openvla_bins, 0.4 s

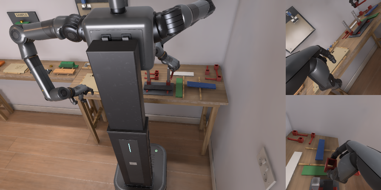R 211 -182 1303, 20 43 88, 87 34 -36, 13, tips 17 25 123, 25 64 125, 6 45 63, -14 43 56. L -355 11 1236, 18 49 86, -49 80 -35, 32, tips 17 -13 123, 26 -79 125, 6 -44 75, -13 -40 67. Base. Camera 1772, -7 -72 -68

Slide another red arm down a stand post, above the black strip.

105 119 129 127 112 112 1 128 128 128 128 128 128 128 128 128 128 128 128 128 128 128 128 128 128 84 128 128 128 128 128 128 128 128 128 128 128 128 128 128 128
